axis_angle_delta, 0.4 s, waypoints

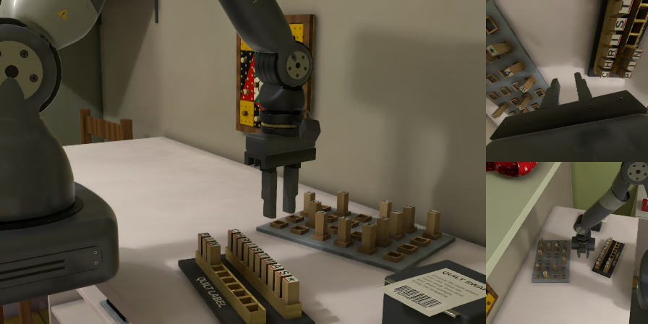R 451 -20 85, -1 0 -100, -99 -15 1, 32. Base. Camera -77 -730 351, 53 82 -21, 84 -54 1

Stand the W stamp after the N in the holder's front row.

position: 10.5 2.0 -0.2; rotation: 0.01 -0.01 1.00 15.6
base: 0.0 0.0 0.0
